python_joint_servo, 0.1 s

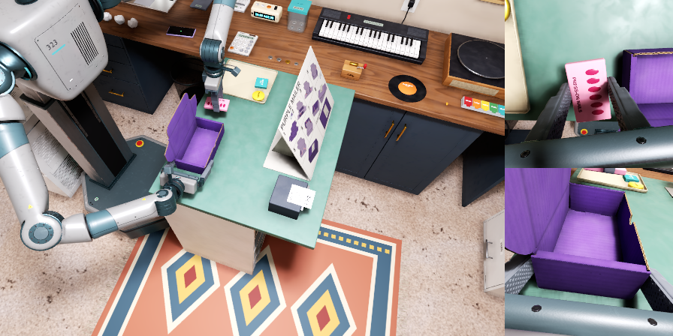R joints 43 39 -70 94 -59 48 -82, 509 -13 22, -15 90 -40, 99 16 0, 124. L joints 96 46 -115 123 -99 70 92, 490 229 94, 0 0 -100, 25 -97 -1, 54. Torso joints 721. Base. Camera 982 -524 1101, -21 46 -86, 91 42 1
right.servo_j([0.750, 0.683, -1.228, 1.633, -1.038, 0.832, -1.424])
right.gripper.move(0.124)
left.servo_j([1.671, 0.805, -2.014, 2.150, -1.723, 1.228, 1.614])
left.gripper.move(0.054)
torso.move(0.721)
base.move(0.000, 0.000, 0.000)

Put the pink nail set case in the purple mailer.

right.servo_j([0.748, 0.683, -1.228, 1.632, -1.038, 0.833, -1.426])
right.gripper.move(0.116)
left.servo_j([1.648, 0.634, -1.970, 2.120, -1.703, 1.234, 1.701])
left.gripper.move(0.046)
torso.move(0.722)
